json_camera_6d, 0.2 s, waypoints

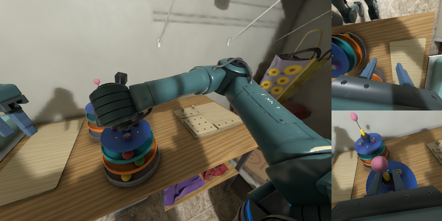R -147 23 384, -29 15 95, 93 -20 32, 29. L -392 54 293, 0 84 54, -100 1 -1, 54. Base. Camera 463, 0 -84 -54
{"right": {"position": [-0.147, 0.023, 0.384], "rotation": [-0.232, -0.970, 0.077, 0.928, -0.196, 0.317], "gripper": 0.029}, "left": {"position": [-0.392, 0.054, 0.293], "rotation": [0.018, 0.540, -0.841, -1.000, 0.013, -0.013], "gripper": 0.054}, "base": [0.000, 0.000, 0.000]}

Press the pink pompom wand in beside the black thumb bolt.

{"right": {"position": [-0.147, 0.023, 0.385], "rotation": [-0.234, -0.969, 0.081, 0.928, -0.198, 0.316], "gripper": 0.040}, "left": {"position": [-0.392, 0.054, 0.294], "rotation": [0.018, 0.540, -0.842, -1.000, 0.013, -0.014], "gripper": 0.054}, "base": [0.000, 0.000, 0.000]}
